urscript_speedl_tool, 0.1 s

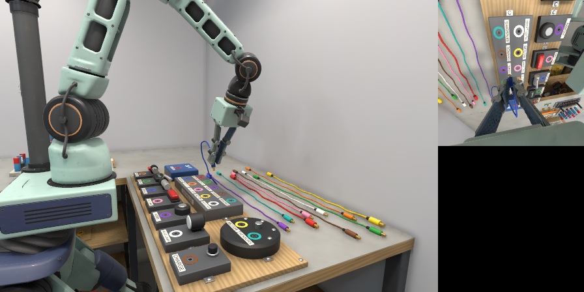R -10 169 768, -29 91 30, -81 -7 -59, 11. Base. Camera 309, 0 17 99, 100 -1 0

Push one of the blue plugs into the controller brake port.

speedl(in_tool([-0.236, 0.012, 0.125, 0.10, -0.87, -0.19]), a=5)
rq_move(255)
set_base([0.000, 0.000, 0.00])
